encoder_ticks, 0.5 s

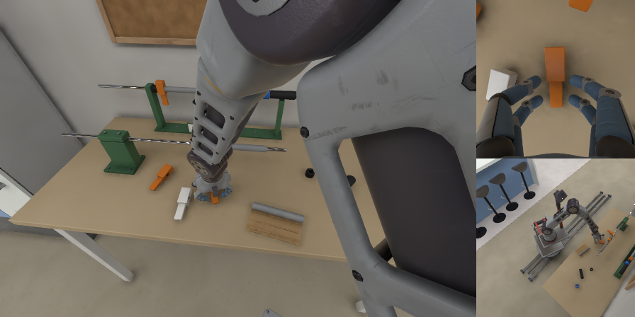R joints -61 37 114 -28 12 133, 596 496 32, 24 23 -94, 69 -72 0, 44, tips 19 -30 146, 18 30 146, -18 30 146, -18 -30 146. Torso joints 386. Base. Head 30 44. Camera 292 231 561, 63 35 -69, 49 -87 0
1357,2471,3347,1732,2180,3566,44,19,-30,146,18,30,146,-18,30,146,-18,-30,146,386,0,0,2048,2384,2548

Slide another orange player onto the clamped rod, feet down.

1359,2484,3343,1710,2171,3588,42,19,-29,146,18,28,146,-18,28,146,-18,-28,146,386,0,0,2048,2383,2548
